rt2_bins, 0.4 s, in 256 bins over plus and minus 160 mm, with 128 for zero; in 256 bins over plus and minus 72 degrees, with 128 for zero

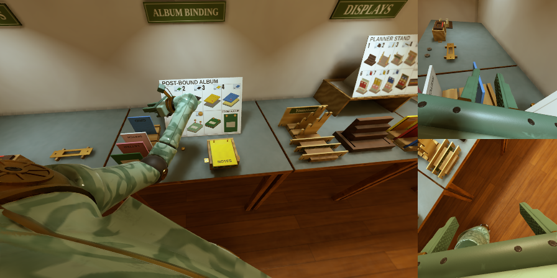R 305 -433 421, 42 -10 -90, -21 -98 1, 110. L 471 515 202, -19 94 -28, 98 18 -9, 28. Base. Head 26 49. Camera 112 34 590, 59 28 -75, 43 -90 0

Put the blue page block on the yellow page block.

0 128 128 128 128 128 128 0 125 137 117 111 119 151 191 128 128 128 128 128
